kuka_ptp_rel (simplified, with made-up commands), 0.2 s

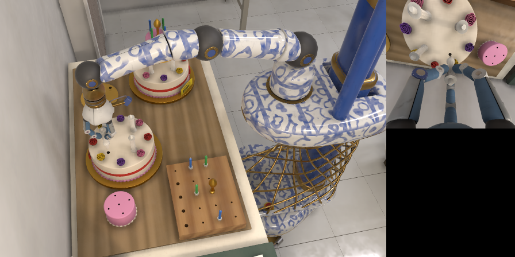R joints -8 64 2 35 -2 80 -62, 703 97 206, 2 1 -100, 32 95 1, 10, tips 0 -13 146, 11 6 146, -12 7 146. Torso joints 534. Base. Camera 580 899 1217, -12 -60 -79, -98 19 0

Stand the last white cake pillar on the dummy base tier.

PTP_REL {A1 0.54, A2 1.15, A3 0.29, A4 -0.42, A5 0.28, A6 -0.82, A7 -0.52}
GRIP(0.0)
